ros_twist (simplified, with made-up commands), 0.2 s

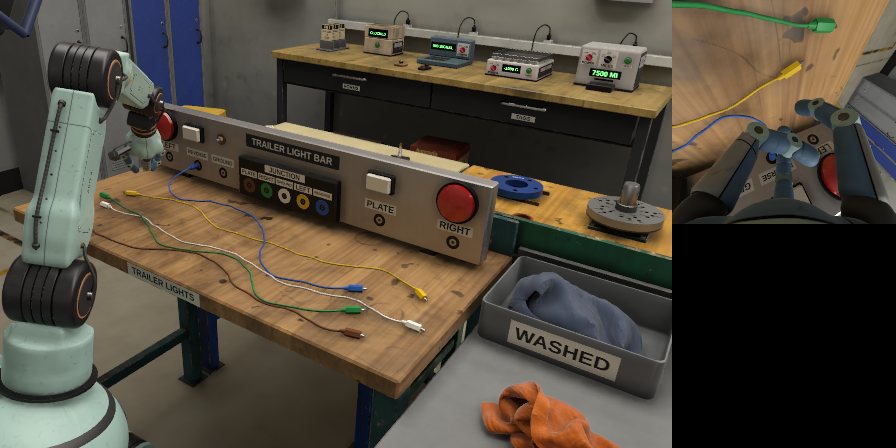R 456 354 938, 25 41 -87, 45 75 48, 34, tips 0 28 102, 20 11 147, -20 11 146. Base. Camera -487 -884 1485, 76 50 -42, 57 -82 4

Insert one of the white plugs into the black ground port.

twist: {linear: {x: -0.143, y: 0.016, z: -0.005}, angular: {x: -0.13, y: 0.05, z: 1.08}}
gripper: {position: 0.033}
thumb: {thumb_x: 0.000, thumb_y: 0.000, thumb_z: 0.000}
index: {index_x: 0.000, index_y: 0.000, index_z: 0.000}
middle: {middle_x: 0.000, middle_y: 0.000, middle_z: 0.000}
cmd_vel: {linear: {x: 0.000, y: 0.000}, angular: {z: 0.00}}
